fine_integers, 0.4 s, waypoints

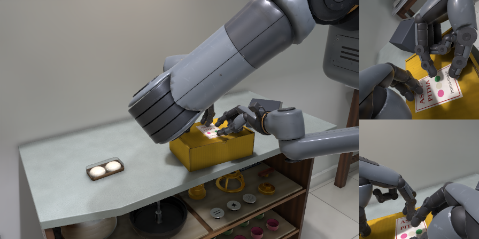R 427 184 99, 46 65 -60, 88 -42 22, 5, tips 17 31 124, 25 62 125, 6 43 75, -13 40 67. L 480 241 99, 14 13 -98, -43 90 6, 66, tips 17 -5 124, 27 -88 125, 6 -88 125, -13 -40 67. Base. Camera -350 587 522, 86 -30 -41, -34 -94 -2
42722,18436,9905,-20991,-14863,-12109,546,1665,3075,12361,2486,6202,12489,560,4340,7453,-1306,3986,6701,48016,24094,9859,-6448,29000,1495,6625,1696,-519,12355,2730,-8768,12457,560,-8820,12476,-1308,-4013,6719,0,0,0

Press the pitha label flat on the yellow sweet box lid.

42309,18318,9913,-20998,-14854,-12083,539,1715,3042,12341,2475,6235,12489,560,4341,7465,-1325,3984,6623,48017,24143,9141,-6447,29059,1791,7023,1703,-497,12353,2813,-9498,12384,560,-8782,12477,-1310,-4015,6746,3,0,-2
